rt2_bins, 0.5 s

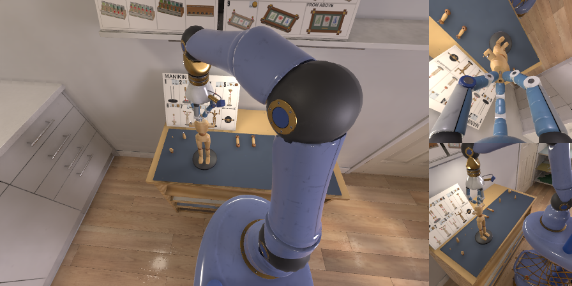R 443 246 340, 2 3 -100, -38 92 2, 10, tips 0 -12 146, 10 6 146, -13 7 147. Base. Camera 12 157 789, 57 5 -82, 9 -100 0

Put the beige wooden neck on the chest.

0 128 128 124 128 128 128 255 128 128 128 128 128 128 128 128 128 128 128 128
